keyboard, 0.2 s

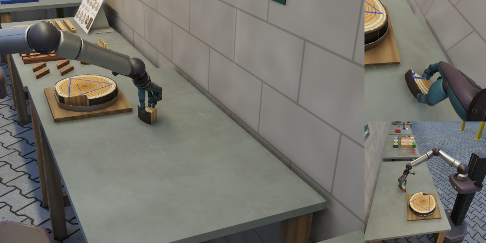R -130 834 1851, 0 100 1, 42 -2 91, 47, tips 15 16 124, 23 78 125, 7 78 125, -10 40 66, -22 39 60. Base. Camera 892, 0 44 90, 100 -1 0

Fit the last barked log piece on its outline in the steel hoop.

> f5 x7 thumb 0 3 0 index 0 -3 0 middle 0 -4 0
